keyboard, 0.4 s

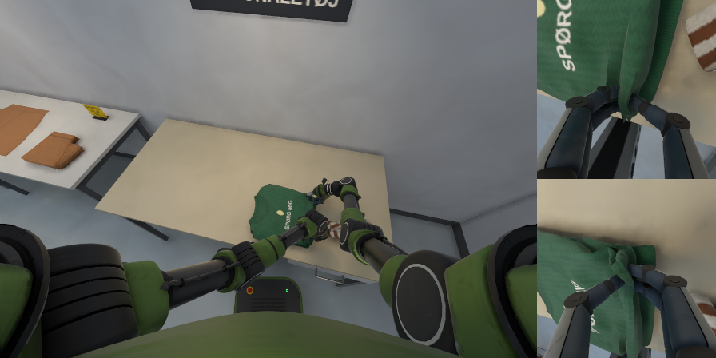R 242 952 465, -27 96 7, 94 28 -20, 1, tips 0 -9 142, 12 9 144, -12 10 145. L 193 952 261, -27 96 7, 94 28 -20, 2, tips 0 10 142, 12 -10 145, -12 -10 145. Base. Head 0 57. Camera 1831, 0 84 54, 100 0 0

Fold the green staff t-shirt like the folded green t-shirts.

R> a32 r19 w7 i2 l1 x1 L> a32 r18 w8 i2 x2
